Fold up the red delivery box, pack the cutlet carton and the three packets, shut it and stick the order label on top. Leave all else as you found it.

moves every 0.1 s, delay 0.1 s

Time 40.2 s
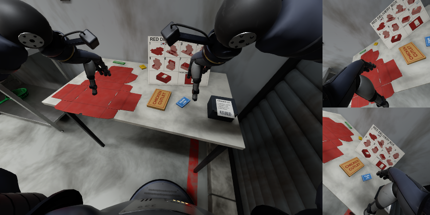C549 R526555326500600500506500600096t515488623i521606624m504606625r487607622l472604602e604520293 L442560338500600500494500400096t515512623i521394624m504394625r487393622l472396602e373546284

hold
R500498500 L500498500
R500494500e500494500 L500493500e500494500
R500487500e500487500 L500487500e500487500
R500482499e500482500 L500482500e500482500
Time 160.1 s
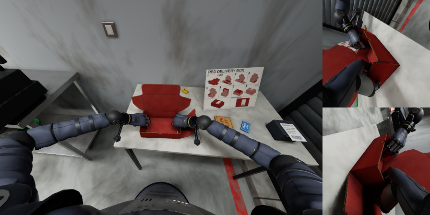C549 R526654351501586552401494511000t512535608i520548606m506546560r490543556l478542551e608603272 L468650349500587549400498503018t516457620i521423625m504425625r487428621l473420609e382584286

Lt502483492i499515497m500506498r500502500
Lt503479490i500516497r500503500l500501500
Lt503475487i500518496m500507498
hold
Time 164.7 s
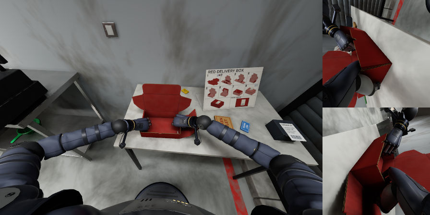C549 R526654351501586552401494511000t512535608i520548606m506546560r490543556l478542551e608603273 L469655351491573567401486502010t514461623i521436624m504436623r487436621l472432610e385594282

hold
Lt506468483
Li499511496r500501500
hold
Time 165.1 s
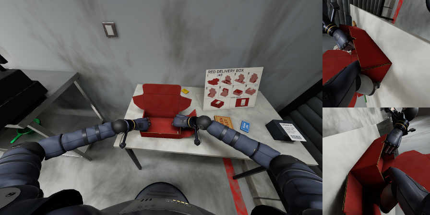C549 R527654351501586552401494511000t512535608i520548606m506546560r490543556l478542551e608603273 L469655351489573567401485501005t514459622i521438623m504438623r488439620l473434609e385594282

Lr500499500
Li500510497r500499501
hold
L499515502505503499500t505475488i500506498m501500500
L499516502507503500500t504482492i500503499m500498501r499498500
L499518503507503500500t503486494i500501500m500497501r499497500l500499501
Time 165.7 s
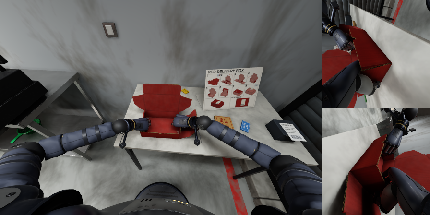C549 R527654351501586552401494511000t512535608i520548606m506546560r490543556l478542551e608603273 L469655351489573568401484500005t514459623i521439623m504439623r488438621l473435609e385594282

L498520503507504501500t502488495i500499500m500497501
L498520503507503501500t502490497i500498501m500497501r501500500
Lt501491497i500497501r500501500
Lt501492498
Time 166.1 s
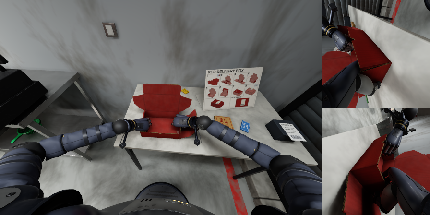C549 R527654351501585552401494511000t512535608i520548606m506546560r490543556l478542551e608603273 L469655352489571569402483502009t515461623i521437624m504435624r487435621l473433610e385595282

Lt501493497i500498500m500499500
Lt501493498m500499500
Lt501493498i500499500m500499500
L496520503t501493498i500499500
Lt501493498
R499502503499500500500 L499502503499500500500
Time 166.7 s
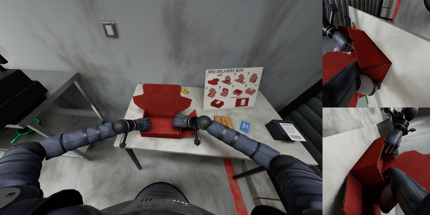C549 R527654351501585552401494511000t512535608i520548606m506546560r490543556l478542551e608603273 L469655352490571569401483503013t514462624i521434624m504433624r487436621l473433610e385594283

hold
L501503505
Li500501500
R500503500
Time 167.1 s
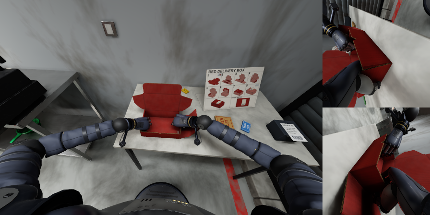C549 R527653350501586551401494512000t512535608i520548607m506546560r490543556l478542551e608602272 L470654351489574567401483503012t515460623i521433624m504433624r487436621l473433610e385593282

Rt507524484i503485489 L500506500505501499500
R500506502500499499500t506520488i502489492 L500515501509502499500
R500507502501499499500t506517490i502491494 L499523500511502499500t499495498
Rt505515491i501493495 L498525499t499493498
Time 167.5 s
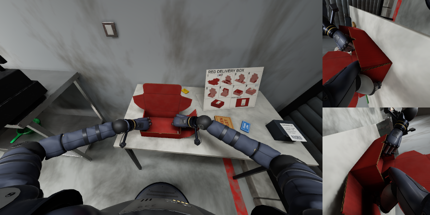C549 R527654351501586552401494511000t512535608i520548607m506546560r490543556l478542551e608603273 L470654352491570571401484503013t517462624i521434624m504433624r487436621l473433610e385595281

R500508503t504513492i501494496
Rt504513493i501495497
Rt504512494i501496498
Rt504511494
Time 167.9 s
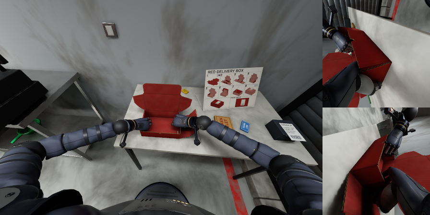C549 R526654352501585553401494511000t513534608i520548607m506546560r490543556l478542551e607603274 L470654353491568572402483504013t518462624i521434624m504433624r487436621l473433610e385594283

Ri500497498
Ri497499499 L498523500505500497500t499496499
L499516505502501495500t500499500
Rt504510495i499497499 L499508509499503492500t500501500i500499500m500499500r500499500l500499500
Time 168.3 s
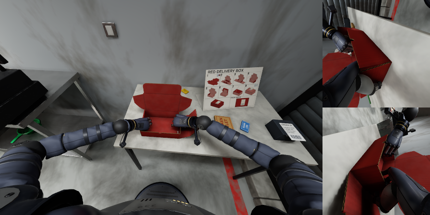C549 R526654352501585553401495511000t513534608i521548607m506546560r490543556l478542551e607603274 L470654353491569572402483504014t518462624i521434624m504433624r487436621l473433610e385594283

Ri500497498 L499500513498503491500t501501500r500498500l500498500
Rt503510495 L498495513496503491500i500501500m500501500
L499495507495502492500t501498499i500501500m500503500
L499497502495500495500t498500500i500497501m500503501r500503500l500504500
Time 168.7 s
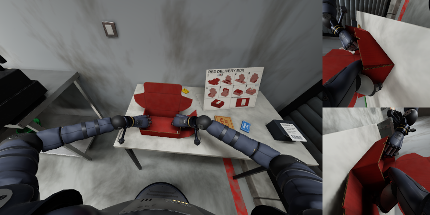C549 R527653351501585553401495511000t513534608i520548607m506546560r490543556l478542551e608603272 L471654354501577564401495509018t517466625i521432624m504433624r487435621l473432610e384586287

L499501501497500497500m500503501
L500502501498500499500t499493498i500502500m500501500r500502500l500502500
L500502502t502478491i500511497m500504497
L500502501t503467483i499518494m500507496
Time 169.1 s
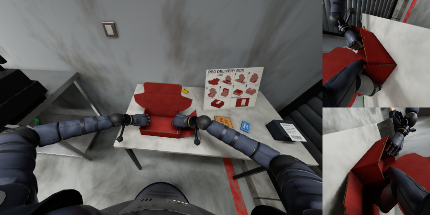C549 R527653351502585553401495511000t513534608i520548607m506546560r490543556l478542551e608603272 L470653354505580560400500509018t516466624i521431625m504435626r487437621l473435610e384583289

Lt504467482i499516494m500508496r501505498
L503501500500501499500t503472485i500512496m500506498r501504499l500501500
L503500500500501496500
L503500500500501494500i500512496
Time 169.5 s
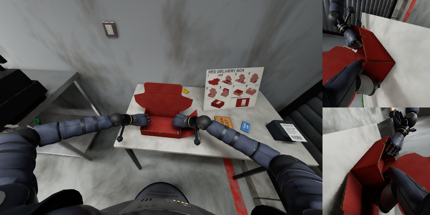C549 R527654351502585553401495511000t513534608i520548607m506546560r490543556l478542551e608603272 L470654355505580560400500508004t516458622i520439623m504438623r488438621l473435610e384583289

hold
Lt504471484i499511496r500504499
hold
hold
L503503501502503501500t503474487i499509497
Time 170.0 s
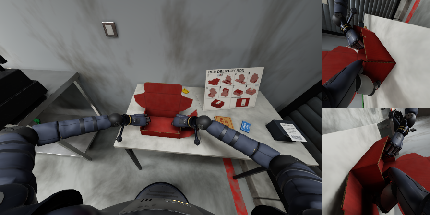C549 R527654351502585553401495511000t513534608i520548607m506546560r490543556l478542551e608603273 L470654355508580559400504508004t516458622i521440623m504439623r488438621l473436610e383582289

L504505502505504504500t502480491i500506498m500503499r500503499
L504507502506504504500t501484493i500504499m500502499
L503509502506502503500t500487495i500503499m500501500r500501500
L503512503506501503500t500488496i500501500
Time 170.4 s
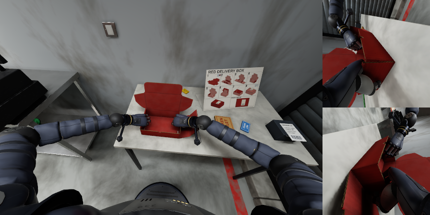C549 R527654352502585553401495511000t513534608i520548607m506546560r490543556l478542551e608603273 L470654356506578562401498511004t517459622i521440623m504439623r488439621l473436610e384583290

L503515504507501504500t500488495m500499500
L502517504508502503500t500489496r500499500
L501519505508502502500t499489496i499500500m500499501
L501521505507501503500t499489496m500499501
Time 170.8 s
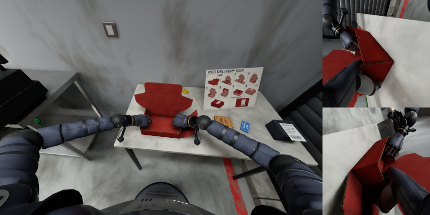C549 R527654352502585553401495511000t513534608i520548607m506546560r490543556l478542551e608603274 L471654357503575567401493511006t518461623i521440624m504439623r488439621l473436610e385586289

L500522504i500499500
L499521504505501501500r500501500
Lt499489496
Lt500489496
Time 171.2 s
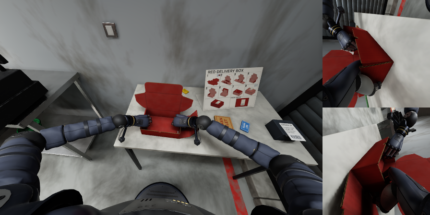C549 R527654352502585553401495511000t513534608i520548607m506546560r490543556l478542551e607603274 L471655357500574567401490511008t517462623i521439624m504438624r488439621l473436610e386588289

Lr500499500
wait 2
Lr500501500
Rt503510495i501496497 Lr500501500
R500503504 L500503504499500500500
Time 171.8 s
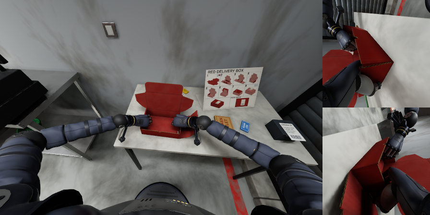C549 R527654352502585553401495511000t513534608i520548607m506546560r490543556l478542551e608603274 L471655357500574567401489511009t516462623i521439624m504438624r488439621l473436610e386588290

hold
R500503503500500500500 Li500502500m500501500r500501500l500501500
R500503500
Lt501491497
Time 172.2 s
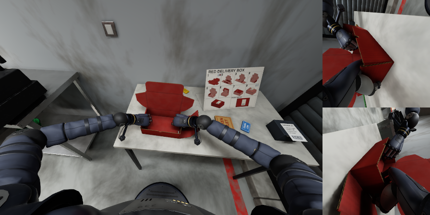C549 R527653351502585553401496511000t514533609i520548607m506546561r490543556l478542551e608603272 L472654357499576565401489511007t516460623i521438624m504438624r488439621l473436610e386587289

hold
Rt502512494i500495496 L499506499503501499500t500490497r500501500l500501500
R500506500499500501500t503514493i501494495 L497512498505502498500i500502499
R500508500i500494496 L495517498506503497500m500501500
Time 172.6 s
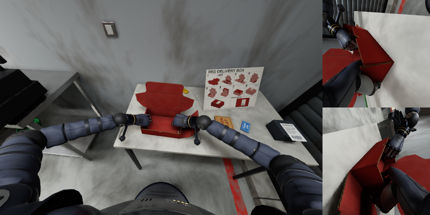C549 R527653351502585553401495511000t514533609i521548607m506546561r490543556l478542551e608603272 L472654357499575566401489510006t516460623i521439624m504438624r488440621l473437609e386587289

L494520498505503499500t501488496
R498508501498499500500i501494496 L494521498504502501500
hold
hold
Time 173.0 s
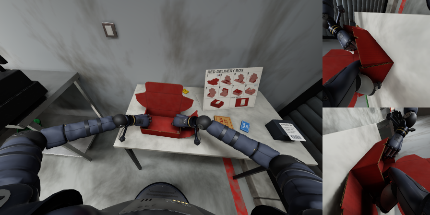C549 R526654352501585552401494511000t513534608i520548607m506546561r490543556l478542551e607603273 L471655358500574567401490511007t515462624i521439624m504439624r488441621l473437609e386588289

hold
L495520500
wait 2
R499505503t502509496i501495497m500499501 Lt502484494i500503499m500501499r500501500
R500503503t500502499i500499499m500500501 Lt504473487i499509497m500504498r500502499
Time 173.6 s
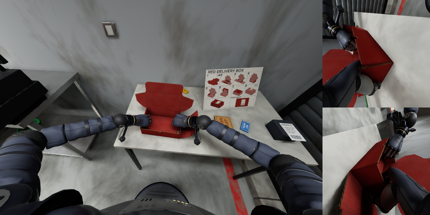C549 R526654352501585552401495511000t513534608i520548607m506546561r490543556l478542551e607603274 L471655357500574567401490511007t515462624i521440624m504439624r488441621l473437609e386588290

R500499503t500499500i500501500 Lt505465481i499513495m501506497
R499495503t500497500i499503501
R499485503t500496500i499504501 Lm500505498r501503499
R499476500t500499499i500501500 Li500512495
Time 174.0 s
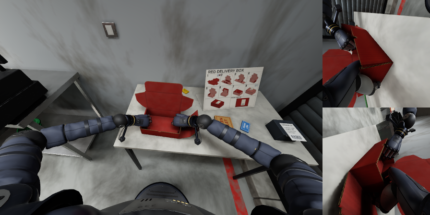C549 R526651351501586552401495511002t513531609i519550607m506546561r490543556l478542551e608602273 L471655357500574567401489511004t514459623i520441623m505441623r487441621l473437609e386588289

R498469497t502496499i499510500m500500502r500499502l500499502
R496466494499502501500t502490498i498517500m500498506r500499504l501498503 Lr500503499
R492473489496510506500t501487500i498519500m500498508r500497505l501498506
R487484484493518511500t501491500i498515500m500498508r500499506l500500504
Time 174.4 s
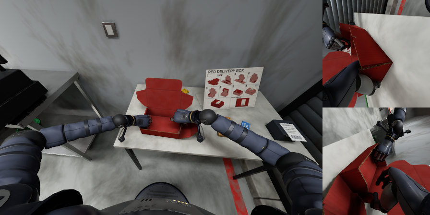C549 R525637348501586551401493514016t515523607i518564608m506545565r490541559l478540553e611599274 L471655357501574567401490512004t514459623i521440623m504440623r488441621l473437609e386587289

R485489482492521514500t501498499i499508500m500500506l500500503
R485489482492522514500m500500504r500501503l500500502
R485489482491523514500r500500502
R484491483491523513500m500500502r500500502l500500501
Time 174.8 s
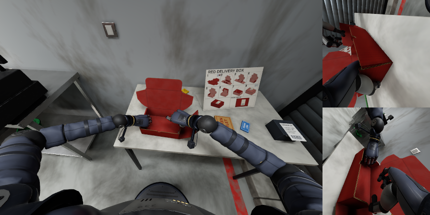C549 R519631338497591541414477546026t516519606i517574608m506544573r490541564l478540558e607607267 L471655357501574567401490512004t514459623i521440623m504440623r488441621l473437609e386587289

R477499489494524509500m500500501l500500501
R469507495496526505500
R465512499497528503500
R463514501497528501500l501499501
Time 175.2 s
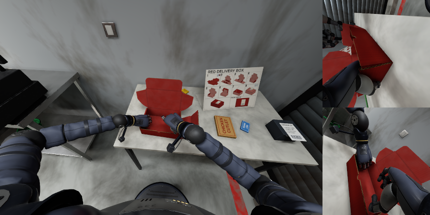C549 R509631333499594534441472576025t516519606i517575608m506544574r490541566l478540559e591621261 L471655357501574567401490512004t514459623i521440623m504440623r488441621l473437609e385587289

R462515502497528500500
R464517502497526500500
R474528502498518499500
R486538503499509499500e485503491
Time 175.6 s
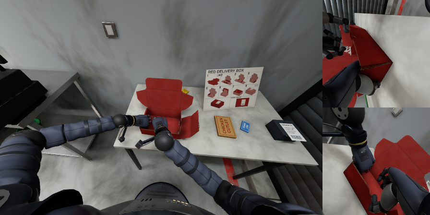C549 R494638332510596527477475594025t516519606i517575608m506544574r490541566l479539560e560631258 L471655357501574567401490512004t514459623i521440623m504440623r488441621l473437609e386587289

R495528503e499501495
R499511502
hold
hold
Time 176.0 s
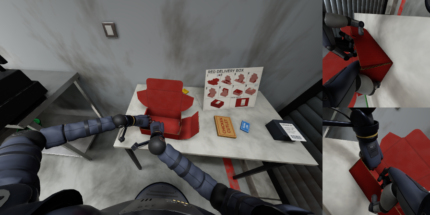C549 R492647333512596527481476595025t516519606i517575608m506544574r490541566l479539560e556631255 L471655357501574567401490512004t514459623i521440623m504440623r488441621l473437609e385587289

hold
hold
R501496504 L495514501
R503488505t500496502i499504501 L495510501
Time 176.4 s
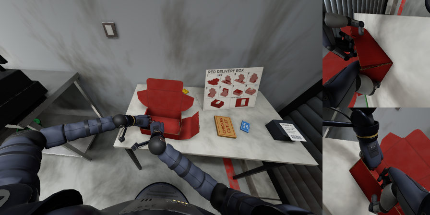C549 R492647332512596526481476595025t516519606i517575608m506544574r490541566l479539560e556631255 L471655357501574567401490512004t514459622i521440623m504440623r488441621l473437609e386587289

R510470505i499505501 L495509501
R519456504499499500500
R533462505496489501500e535490522
R545476506493478502500t500499500e567483525
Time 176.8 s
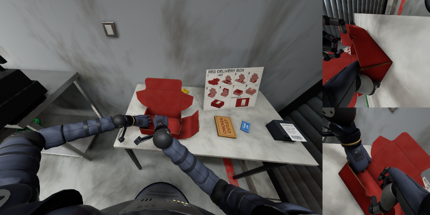C549 R499632333510596526478477595031t516515608i516579609m506544574r490541566l479539560e557630258 L471655356501573568401490513004t515458622i521439623m504439624r488441621l473437609e386587288

R551482508491473503500e574477518
R551482507490472504500 L498509500
R549480507491472504500
R549481507491472504500t499497503i499502504
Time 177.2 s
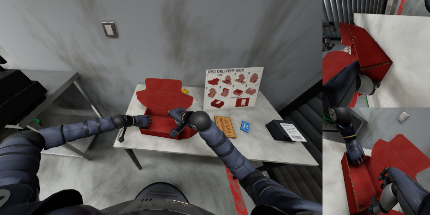C549 R520624335498599515443487581032t516515608i516579609m506544574r490541566l479539560e586621266 L471655356501573568401490513004t515458622i521439623m504439624r488441621l473437609e385587288

R552485506493475503500
R556490505496479501500e539474491
R558495504498482500500
R557498503499485500500t500500501
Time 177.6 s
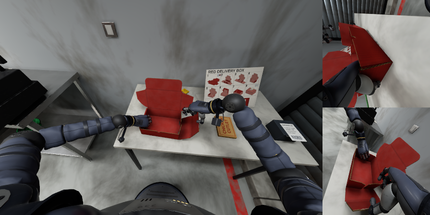C549 R543618337492600505418490556036t515512611i515582613m506544574r490541566l479539560e607608265 L471655356501573568401490513004t515458622i521439623m504439624r488441621l473437609e385587288

R556507501500491501500
R551515499501497503500
R532512499
hold
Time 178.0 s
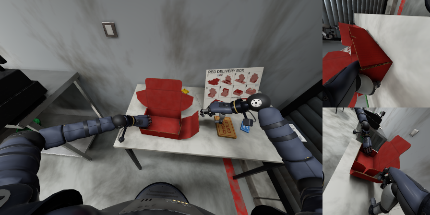C549 R566621336488599505413487547036t515512612i515581613m506544574r490541566l479539560e618601256 L471655356501573568401490513004t515458622i521439623m504439624r488441621l473437609e385587288

hold
hold
hold
R500501501
